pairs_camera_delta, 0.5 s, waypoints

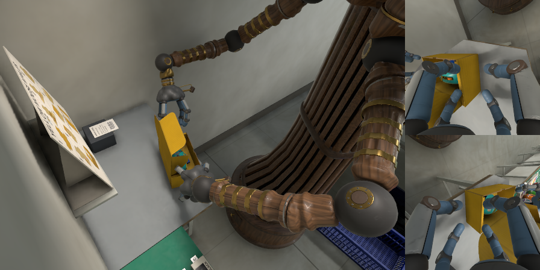R -126 -53 1243, 17 97 18, -45 24 -86, 71, tips 0 -43 179, 45 0 179, -1 47 179, -42 0 179. L -41 184 1075, -17 7 98, 79 61 10, 77, tips 0 47 179, 48 -2 178, 3 -49 179, -48 0 179. Base. Camera 1808, 6 -66 -75

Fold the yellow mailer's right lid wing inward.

R: position x=-64 y=-62 z=+4 rotation rx=+8.4 ry=-2.1 rz=+2.0 grip=-13 thumb thumb_x=+0 thumb_y=+6 thumb_z=-1 index index_x=-11 index_y=+0 index_z=-2 middle middle_x=+0 middle_y=-12 middle_z=-2 ring ring_x=+7 ring_y=+0 ring_z=-2 | L: position x=-1 y=+5 z=+6 rotation rx=-1.7 ry=-0.3 rz=-0.5 grip=-3 index index_x=-3 index_y=+7 index_z=+1 middle middle_x=-9 middle_y=+3 middle_z=-1 ring ring_x=+0 ring_y=+0 ring_z=+0 | base forward=+0 left=+0 turn_left=+0.0
